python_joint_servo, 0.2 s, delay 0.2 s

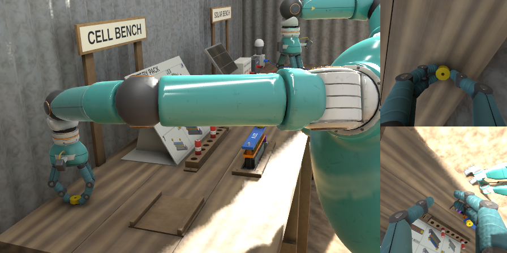R joints 131 103 -98 122 -68 91 76, 378 -342 1043, 0 0 -100, -85 53 0, 38, tips 0 -28 145, 12 27 146, -12 27 146. L joints 97 64 -86 57 -78 78 49, 614 396 869, 1 0 -100, 80 60 1, 21, tips 0 20 146, 12 -19 147, -12 -18 147. Torso joints 438. Base. Camera -141 905 1322, 58 -76 -31, -80 -59 -4
right.servo_j([2.289, 1.791, -1.706, 2.123, -1.194, 1.590, 1.327])
right.gripper.move(0.038)
right.move_thumb(0.000, -0.028, 0.145)
right.move_index(0.012, 0.027, 0.146)
right.move_middle(-0.012, 0.027, 0.146)
left.servo_j([1.686, 1.121, -1.493, 0.997, -1.368, 1.365, 0.862])
left.gripper.move(0.021)
left.move_thumb(0.000, 0.020, 0.146)
left.move_index(0.012, -0.019, 0.147)
left.move_middle(-0.012, -0.018, 0.147)
torso.move(0.438)
base.move(0.000, 0.000, 0.000)

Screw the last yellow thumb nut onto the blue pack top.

right.gripper.move(0.037)
right.move_thumb(0.000, -0.027, 0.145)
right.move_index(0.012, 0.028, 0.146)
left.servo_j([1.697, 1.128, -1.491, 1.002, -1.367, 1.377, 0.864])
left.gripper.move(0.002)
left.move_thumb(0.000, -0.001, 0.136)
left.move_index(0.012, -0.003, 0.140)
left.move_middle(-0.012, -0.001, 0.140)
